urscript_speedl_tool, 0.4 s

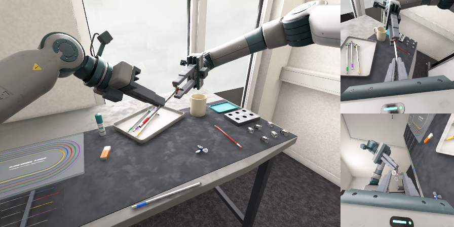R 20 190 545, -53 19 -83, 9 98 17, 40. L -39 198 459, 67 58 46, 73 -40 -56, 7. Camera 409, -1 46 89, 100 3 0

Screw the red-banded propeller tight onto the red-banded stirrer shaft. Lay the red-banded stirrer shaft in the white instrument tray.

speedl(in_tool([0.000, 0.000, 0.001, -0.01, 0.00, 0.00]), a=5) # right
rq_move(130) # right
speedl(in_tool([0.000, 0.000, 0.000, 0.00, 0.00, 0.00]), a=5) # left
rq_move(255) # left
